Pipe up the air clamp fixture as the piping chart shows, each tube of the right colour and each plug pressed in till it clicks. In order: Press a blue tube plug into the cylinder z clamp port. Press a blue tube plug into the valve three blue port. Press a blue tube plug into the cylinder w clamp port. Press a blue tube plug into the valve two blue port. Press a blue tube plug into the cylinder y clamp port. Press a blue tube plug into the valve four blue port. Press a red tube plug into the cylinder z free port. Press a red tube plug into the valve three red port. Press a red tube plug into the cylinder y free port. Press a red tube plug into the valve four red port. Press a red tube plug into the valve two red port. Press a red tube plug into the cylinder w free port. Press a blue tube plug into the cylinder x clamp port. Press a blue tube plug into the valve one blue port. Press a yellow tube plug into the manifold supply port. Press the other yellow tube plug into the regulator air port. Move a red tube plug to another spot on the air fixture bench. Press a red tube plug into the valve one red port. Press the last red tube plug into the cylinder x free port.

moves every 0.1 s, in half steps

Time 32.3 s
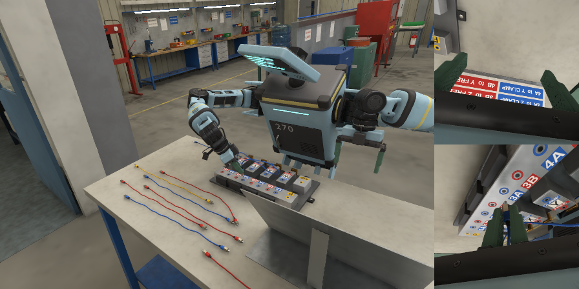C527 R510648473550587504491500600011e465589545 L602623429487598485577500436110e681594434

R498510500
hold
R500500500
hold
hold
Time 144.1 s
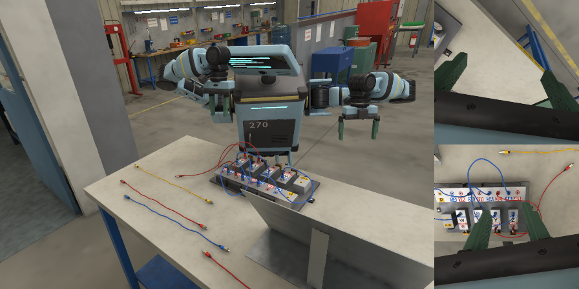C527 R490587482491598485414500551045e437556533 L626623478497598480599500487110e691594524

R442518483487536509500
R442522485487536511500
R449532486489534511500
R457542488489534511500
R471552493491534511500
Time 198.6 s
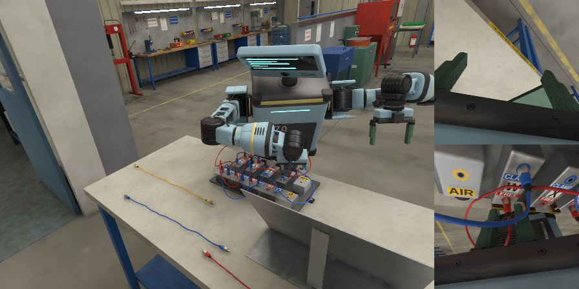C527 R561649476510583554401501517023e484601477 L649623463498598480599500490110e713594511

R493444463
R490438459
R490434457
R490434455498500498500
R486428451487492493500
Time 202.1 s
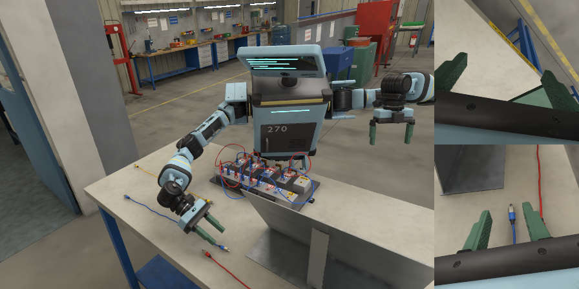C527 R486660398574550456449500414046e455629499 L649623463498598480599500490110e713594511

hold
R500502500500500500500
hold
R502502500500500500480
R511516489500506500500
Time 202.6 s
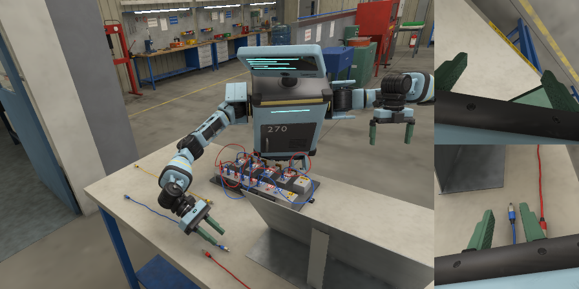C527 R487661398574550455448500415031e455630499 L649623463498598480599500490110e713594511

R520534478500512500500
R517536482
R505526493500504500500
R500518500
R500512500
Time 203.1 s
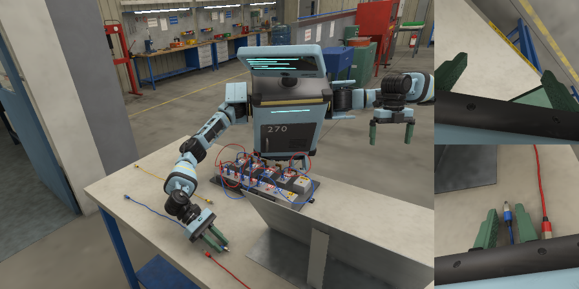C527 R490669395572550451444500417026e458633498 L649623463498598480599500490110e713594511

R500504500
hold
hold
R500504500500500500473
hold
hold
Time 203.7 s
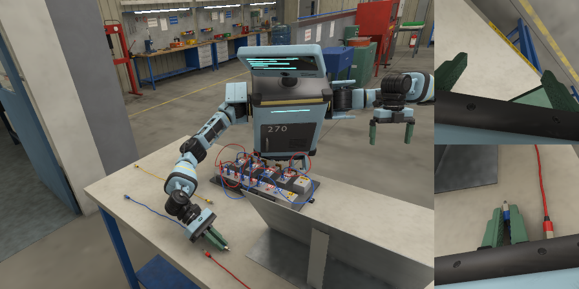C527 R490669395572550451444500417011e458634498 L649623464498598480599500490110e713594511

hold
hold
hold
R502482502
R505460508502500504500
R509436511511502511500
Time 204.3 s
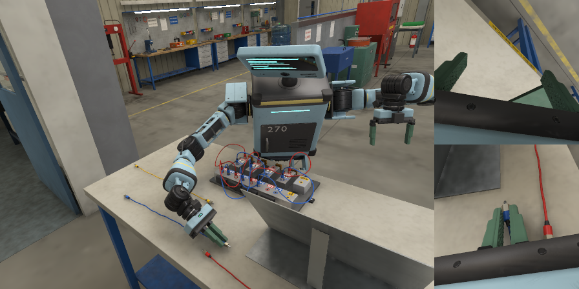C527 R490663396571552452443501418010e456632500 L649623463498598480599500490110e713594511

R512426517520504518500
R514412521524506522500e476420498
R516406525524506524500
R519400528524506526500
R523406536526506524500
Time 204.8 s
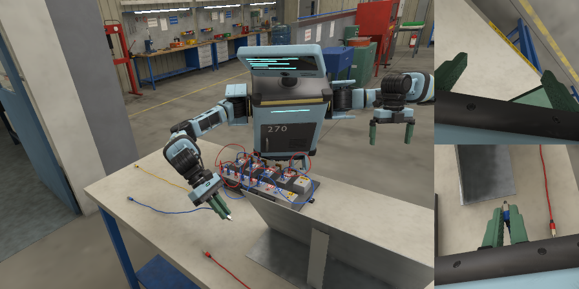C527 R495639403554575462438505421010e450612499 L649623463498598480599500490110e713594511

R528412546526506524500
R535422557526506524500
R542434569526506524500
R547448576526506524500
R550464584526506524500
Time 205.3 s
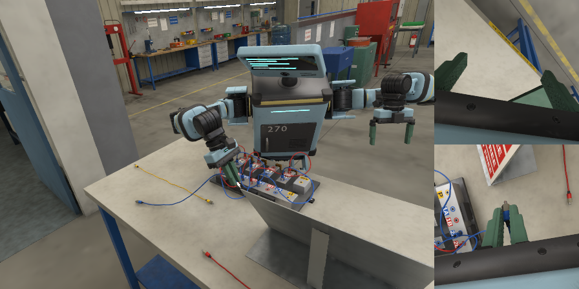C527 R505621421532592479432507427010e452596498 L649623463498598480599500490110e713594511

R554474590526506524500
R554484590526504524500e517464490
R556490591526504524500e523464486
R556496593528506524500e526472482
R556500593528506524500e532470481 Le500496502
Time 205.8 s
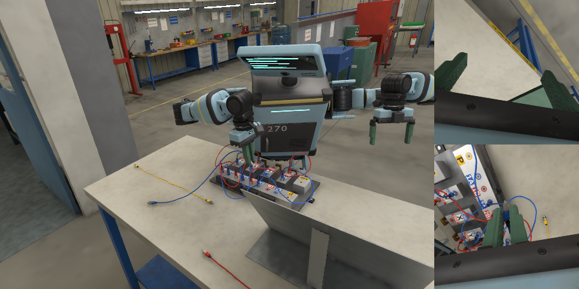C527 R519618446508600500426506433010e457587495 L649623463498598480599500490110e713594511

R554504592526504522500e535456485
R554506594526504522500e539446488
R557508595526506524500e547446486
R557516595528506524500e553452483
R554524590528506522500e561458481
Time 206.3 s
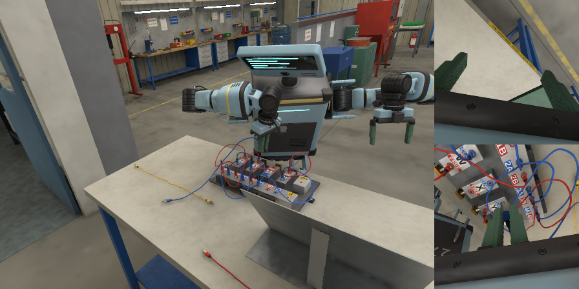C527 R532621471486596523421503439010e468573491 L649623463498598480599500490110e713593512

R547542582528506522500e560484473
R529570554526506524500e555520461
R512590521524506522500e544544458
R502586504517504513500e527548467
R500564500e509536483
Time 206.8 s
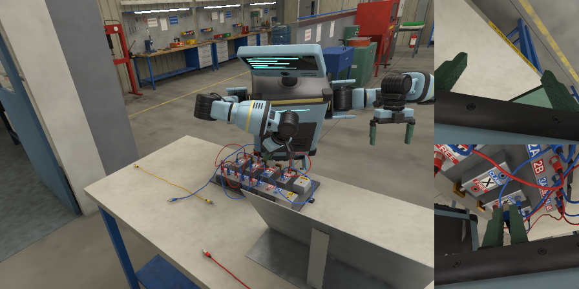C527 R537640480471586542418500443010e481578483 L649623463498598480599500490110e713593512

R500548502e499524492
R500538502
R500530500
R500524498
hold
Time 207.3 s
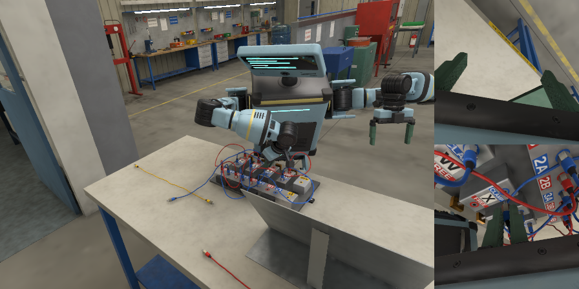C527 R537649481472587541418500443010e481583481 L649623463498598480599500490110e713593512

hold
R500500500
hold
hold
hold
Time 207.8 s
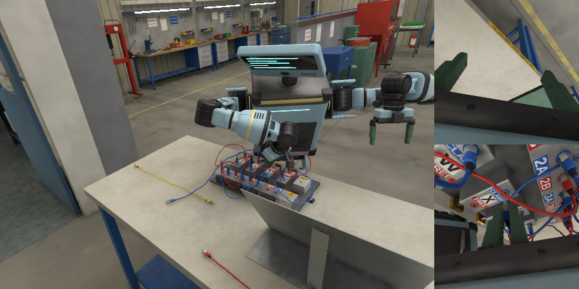C527 R537649481472587541418500443010e481584481 L649623463498598480599500490110e713593512

hold
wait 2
R506500501503500506500
R512504501505500510500
R512512501
R504518500
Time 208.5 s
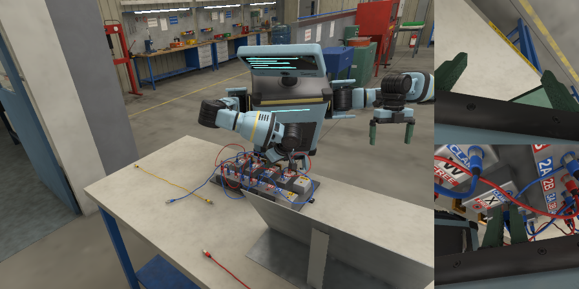C527 R539650481468584543418498443010e485584479 L649623463498598480599500490110e713593512

R498518500
R496514500
R492508501
R484502501
R480500502
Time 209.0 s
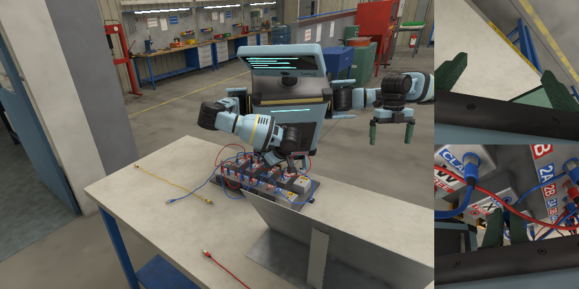C527 R537653481468584543418498443010e483586480 L649623463498598480599500490110e713593512

R480500502
R488500501
hold
R506500499
R512500499
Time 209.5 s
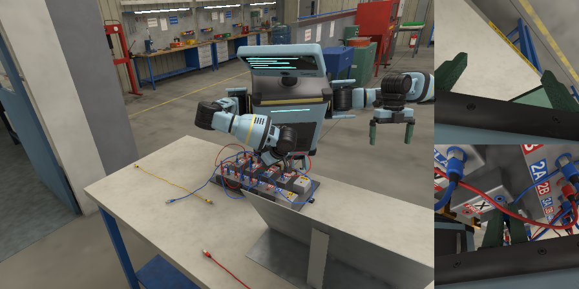C527 R535653481468584543418498443010e482586480 L649623463498598480599500490110e713593512

R512500499
R510500499
hold
hold
R500508500
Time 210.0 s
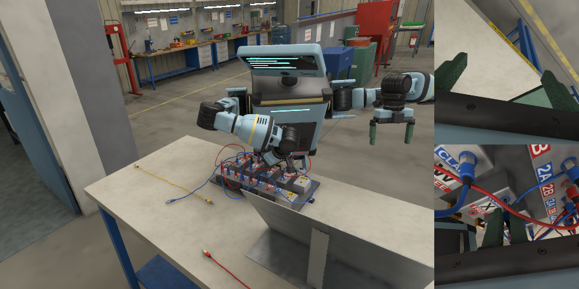C527 R537653481468584543418498443010e483586480 L649623463498598480599500490110e713593512

R500516500
R498520500
R498522500
R498526500
R498526500
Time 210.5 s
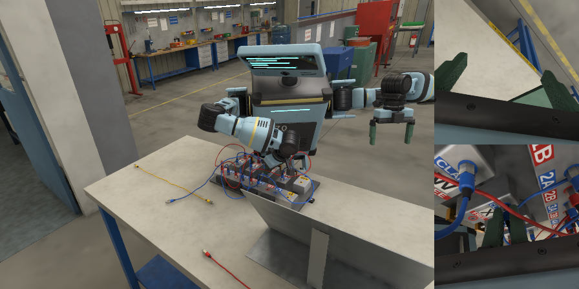C527 R537656481468584544418498443010e484588479 L649623464498598480599500490110e713593512

R498524500
hold
hold
R500512500498500500500
R500502500e500490502
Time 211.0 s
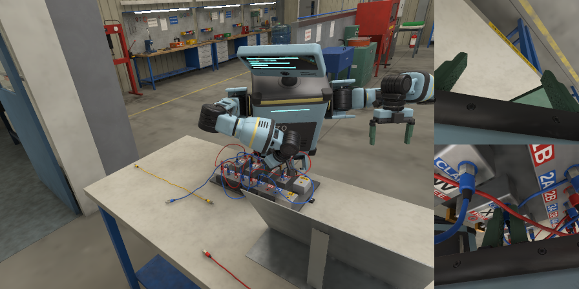C527 R537656481467583544418498443010e485588479 L649623464498598480599500490110e713593512

R500498500
R500498500500500500500
hold
hold
R500500500500500500512
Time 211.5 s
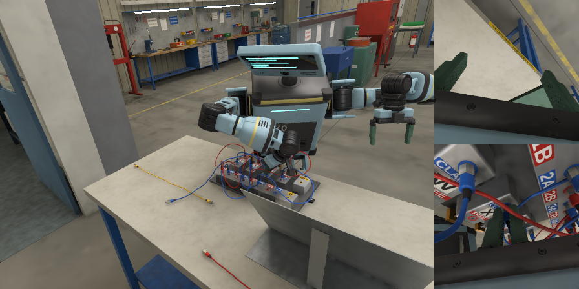C527 R537656481467584544418498443010e485587479 L649623463498598480599500490110e713593512

hold
hold
hold
R500502500
hold
hold
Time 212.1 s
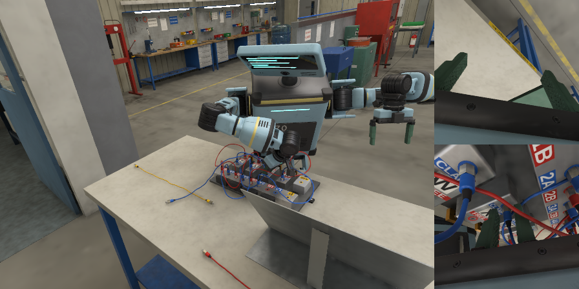C527 R537656481467584544418498443022e485587479 L649623463498598480599500490110e713593512

hold
R505484492
R513466483
R520448474
R523438468
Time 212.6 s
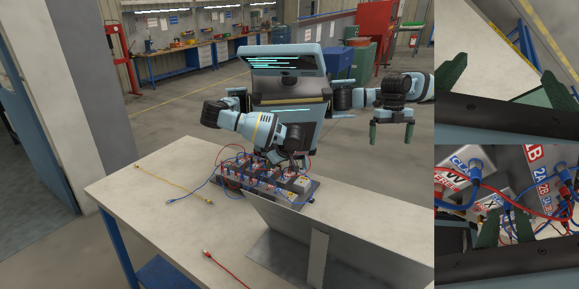C527 R540647477467584544418498443022e487584479 L649623463498598480599500490110e713593512

R525422466e537442507
R521412468498502500500e540420517
R514412479492514495500e513420529
R501420490485524491500e477434538
R481426494481530490500
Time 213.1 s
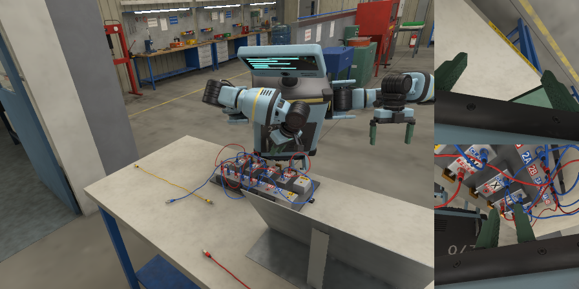C527 R543625471476588540412497453022e491567484 L649623463498598480599500490110e713594512

R469428495479532490523
R459434494479532490500
R449440492479530494500
R437452494480530496500
R431464492478530496500e431484560
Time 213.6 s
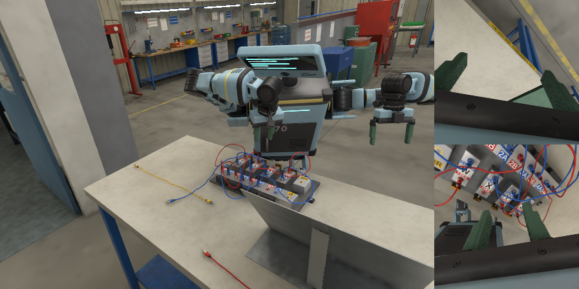C527 R530609469493596526402498481045e473558498 L649623463497598480599501490110e713594512

R425474491478532496500e429492563
R423480491478530498500e431510554
R421486491478530500500e432526548
R421490491478530502500e436534544
R419492491478530502500e440538544
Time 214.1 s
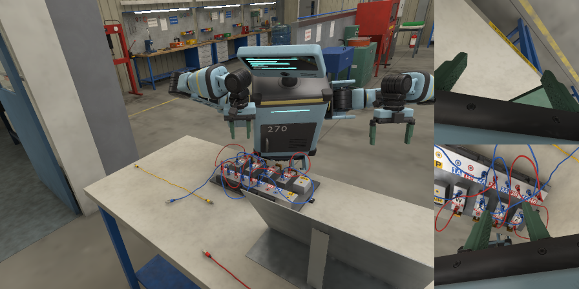C527 R509605466499600506401499510045e454562512 L649623463497598480599500490110e713594512

R419492491478530504500
R419496493478530506500e454536542
R421496493478530506500e458536542
R419498491481532508500
R419498491479532510500
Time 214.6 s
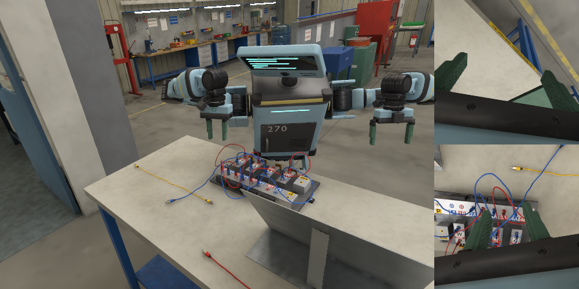C527 R487603463493599487408499539045e441571524 L649623463498598480599500490110e713594512

R419502493479530510500e471536535
R421504493481530512500
R419508493481530514500
R421512493481530514500
R423518495483530514500
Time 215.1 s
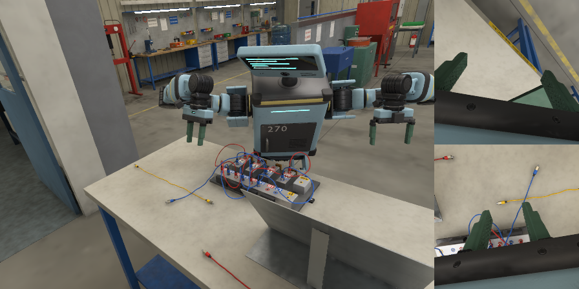C527 R465606461477593472423500564045e434580534 L649623463498598480599500490110e713594512

R425524495483530516500
R429532494483530518500
R433540494486530519500
R439550495488530519500
R447558497488532519500
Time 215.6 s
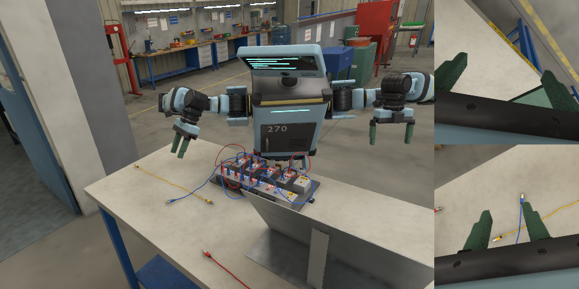C527 R447616459454584470444499583045e431588539 L649623463498598480599500490110e713594512

R458564500488532519500e496514502
R468570501490530521500
R476572500490530523500
R480576500492530523500
R482574502494530523500
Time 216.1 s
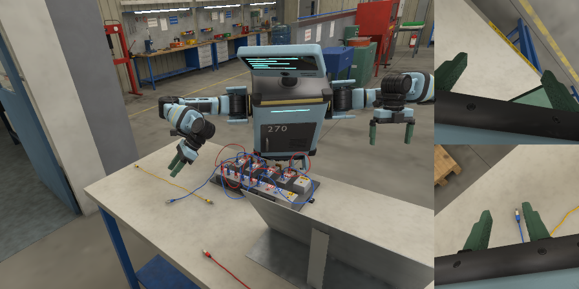C527 R439636459431570479471500596045e431592534 L649623463498598480599500490110e713594512

R486574501494530521500
R488574501496530522500e521510438
R490572501498530522500
R492562503498530522500
R494552503498528522500
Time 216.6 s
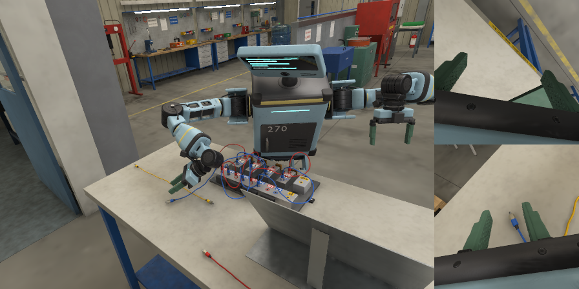C527 R436654459415553499499500600045e437596518 L649623463498598480599500490110e713594512

R494544501499516514500
R496538500500506504500
R496522502
R498508500
hold
hold
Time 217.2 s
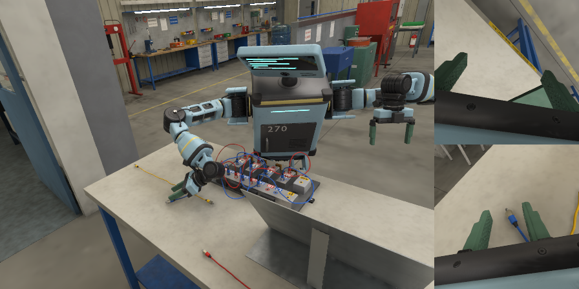C527 R435661459413550504504500600045e440600512 L649623463498598480599500490110e713594512

R496506500500486498480
R492514503500474498500
R490518505502470498500e481500536
R492518503500470498500e481498538
R492518503500470498500e481500540
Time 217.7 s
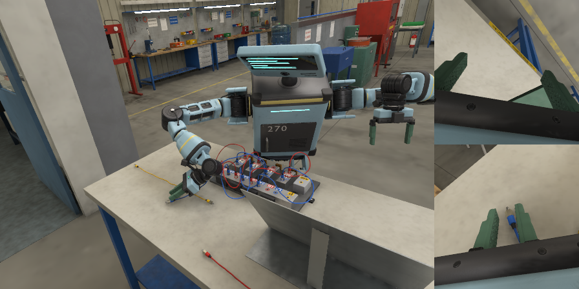C527 R434664460415551486484500599025e436600519 L649623463498598480599500490110e713593512

R494518503500472500500
R496518500500482500500
R498520500
R500518500
R500512500
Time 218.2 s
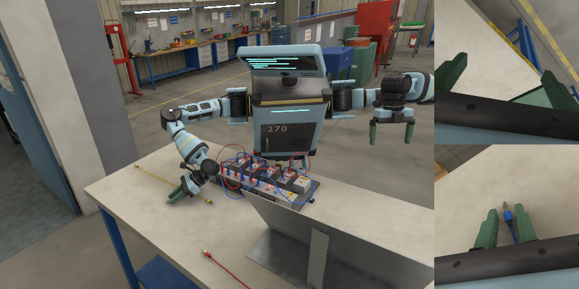C527 R433669460418551475471500596025e434602524 L649623463498598480599500490110e713594512

hold
hold
hold
R500502500502500500474
hold
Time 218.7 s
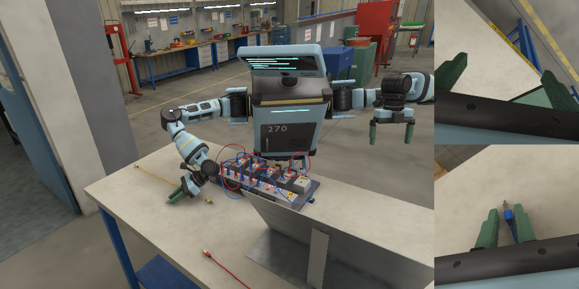C527 R433670460418551475470500596016e434602524 L649623463498598480599500490110e713594512

hold
hold
hold
hold
R506482501
R512460501500500498500
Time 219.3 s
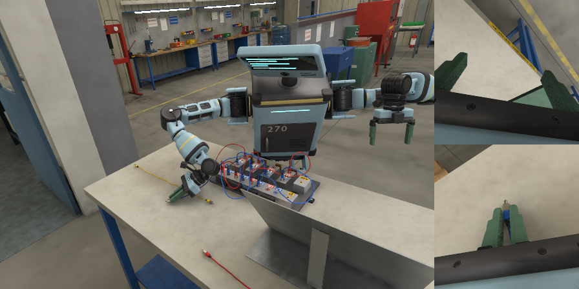C527 R434667460418552475470500596011e434601524 L649623463498598480599500490110e713594512

R518440496503496488500
R520430496508492475500
R526416494509490469500e486470547
R530408493509488469500e491468539 Le500496504
R536404493511488471500e498468524
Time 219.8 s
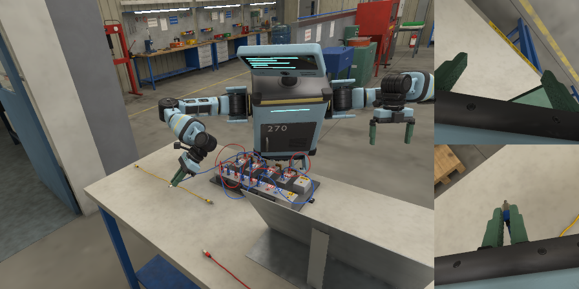C527 R440646459435571473462500593011e431594534 L649623463498598480599500490110e713593512

R543408492513488471500e501468512
R553412489513490471500
R563424490513490471500
R575436489513488471500
R585446486513488471500
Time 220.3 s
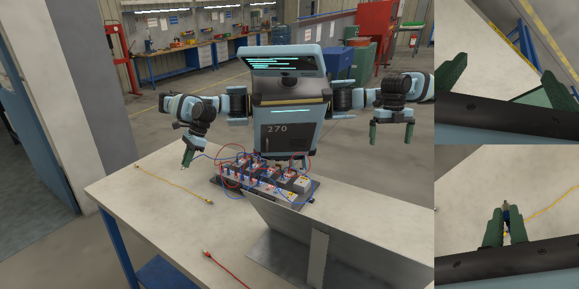C527 R458624457459588477452500588011e433585532 L649623463498598480599500490110e713593512

R593460486516490473500
R599470485516488473500e532460451
R601480485516488473500
R601486487518490472500
R603494487518488472500
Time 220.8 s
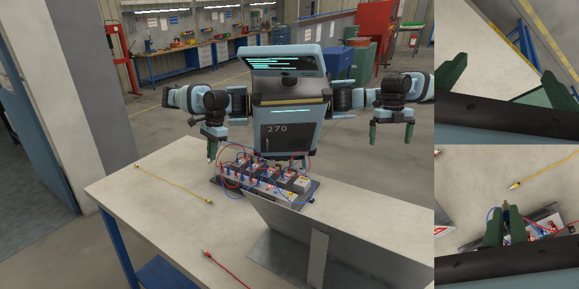C527 R485618454485598490443500582011e442576518 L649623463498598480599500490110e713593512

R603498487518488472500
R605502487518488474500e543488444
R605504487518490474500e547490444
R605506487520490474500e549498441
R605508487520488474500 Le500504498
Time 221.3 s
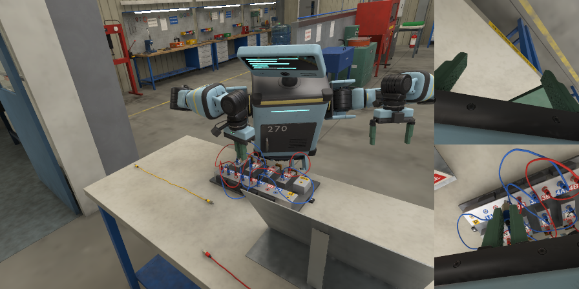C527 R513619451508599508434500575011e454574503 L649623463498598480599500490110e713593512

R603510487520488476500
R601516487522488476500
R599524487522488476500
R589542490522490478500
R556570495522490478500
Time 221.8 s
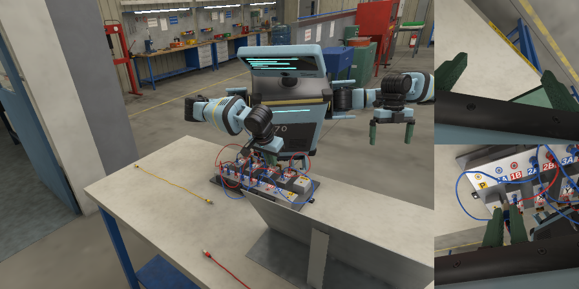C527 R539626448526592530426499567011e470581487 L649623463498598480599500490110e713594512

R518588500520490478500
R500584502513494487500e497550490
R498564500504498496500
R500548500
R500542502
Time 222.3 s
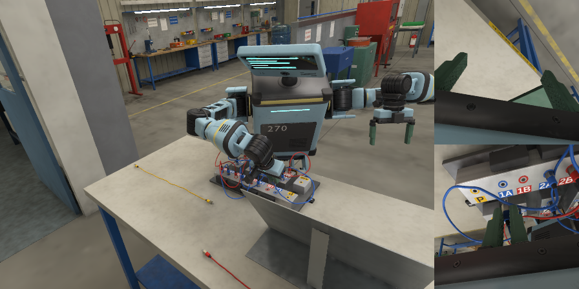C527 R540645448532586539423500564011e470593484 L649623463498598480599500490110e713593512

R498530500
R498522500
R500512500
hold
hold
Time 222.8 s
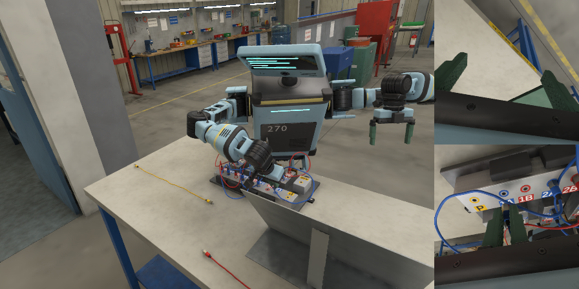C527 R540649448532587538423500564011e470596484 L649623463498598480599500490110e713593512

hold
R500500500
R502508500506500495500
R504518502511500493500
R502520502
R500516500
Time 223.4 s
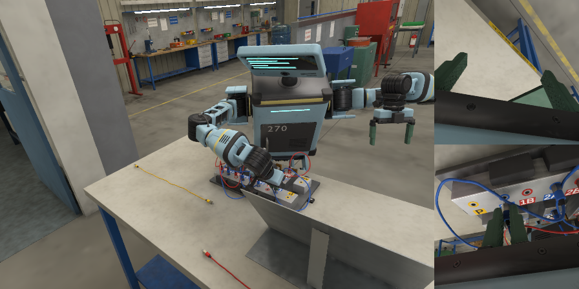C527 R541652448535583543423499564011e471599483 L649623463498598480599500490110e713593512

R500514500
R500518500
R500522500
R500524500
R500528502
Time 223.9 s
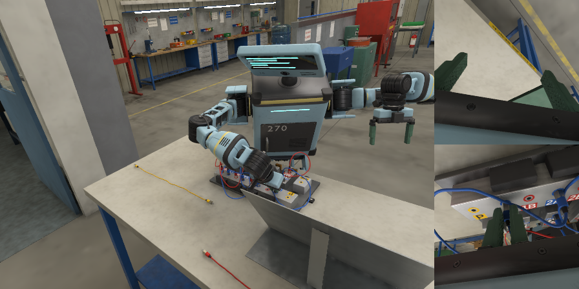C527 R541655448536583543423500564011e471600483 L649623464498598480599500490110e713593512

R500530502
R500526502
R500526502500500502500
hold
hold
hold
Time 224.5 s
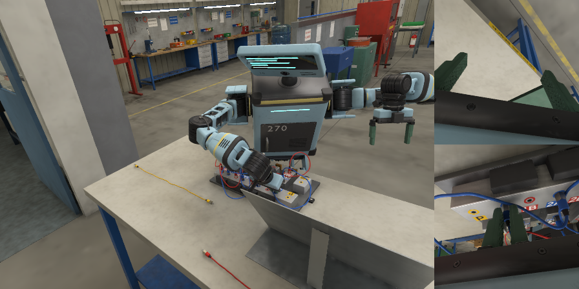C527 R541655448537582544423500564011e471601483 L649623464498598480599500490110e713593512

R500510500498500502500
R500498500
R500496500500500500500
hold
hold
hold
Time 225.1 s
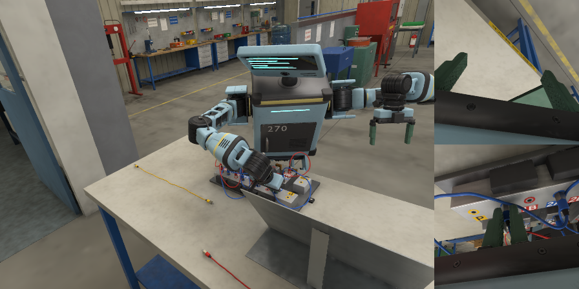C527 R541655448536582543423500564011e471601483 L649623463498598480599500490110e713593512

hold
R500498500500500500512
hold
hold
hold
